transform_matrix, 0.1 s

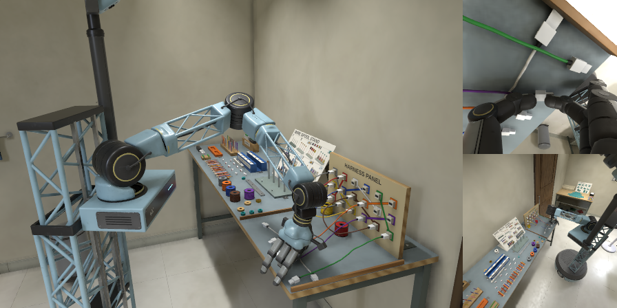R 611 28 12, -21 11 -97, -64 -77 5, 13, tips 0 -18 156, 30 102 174, 0 18 160, -30 95 176. Base. Camera 555 -997 719, -12 95 -29, 99 11 -4
matrix: 0.743 -0.635 -0.212 0.611 -0.627 -0.771 0.113 0.028 -0.235 0.048 -0.971 0.012; gripper: 0.013; thumb: 0.000 -0.018 0.156; index: 0.030 0.102 0.174; middle: 0.000 0.018 0.160; ring: -0.030 0.095 0.176
base: 0.000 0.000 0.000

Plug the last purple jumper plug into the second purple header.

matrix: 0.742 -0.635 -0.216 0.609 -0.626 -0.771 0.117 0.030 -0.241 0.049 -0.969 0.008; gripper: 0.000; thumb: 0.000 -0.019 0.156; index: 0.030 0.103 0.174; middle: 0.000 0.017 0.160
